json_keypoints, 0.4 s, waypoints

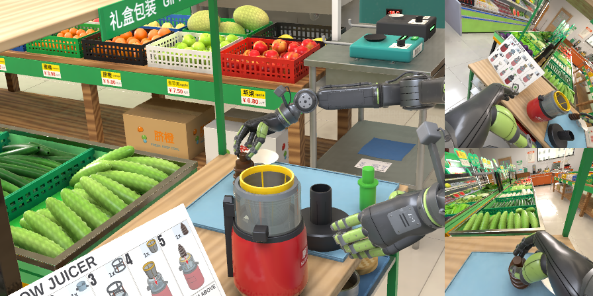R 586 -488 113, 42 56 -72, 80 -59 0, 21, tips 15 31 125, 24 66 126, 6 68 126, -10 40 66, -21 39 60. L 333 284 347, 15 -88 -45, -89 -32 32, 96, tips 15 12 123, 21 -106 124, 4 -106 125, -13 -107 122, -28 -104 102. Base. Camera 453 1290 905, 10 -91 -40, -99 -8 -6
{"right": {"points": [536.5, -554.8, 199.0, 569.8, -475.7, 112.6, 602.8, -500.1, 112.7], "thumb": [15.4, 31.0, 124.8], "index": [23.8, 65.7, 125.7], "middle": [6.3, 68.5, 125.6], "ring": [-9.6, 40.4, 65.8], "little": [-21.4, 39.0, 59.8]}, "left": {"points": [315.1, 389.4, 400.4, 281.4, 265.3, 365.4, 384.8, 302.1, 327.8], "thumb": [15.0, 12.0, 123.1], "index": [21.1, -105.7, 124.2], "middle": [4.0, -106.2, 125.3], "ring": [-12.5, -106.9, 121.5], "little": [-28.1, -104.4, 102.2]}, "base": [0.0, 0.0, 0.000]}

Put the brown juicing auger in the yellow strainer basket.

{"right": {"points": [536.4, -554.7, 199.0, 577.3, -481.2, 112.7, 595.2, -494.4, 112.8], "thumb": [16.9, 50.3, 118.5], "index": [22.5, 54.7, 122.9], "middle": [5.9, 58.2, 122.5], "ring": [-9.6, 40.4, 63.3], "little": [-20.9, 39.0, 57.3]}, "left": {"points": [313.7, 389.6, 400.4, 281.3, 265.2, 365.3, 384.4, 302.9, 327.9], "thumb": [15.0, 11.9, 123.1], "index": [21.1, -105.6, 124.2]}, "base": [0.1, 0.2, 0.000]}
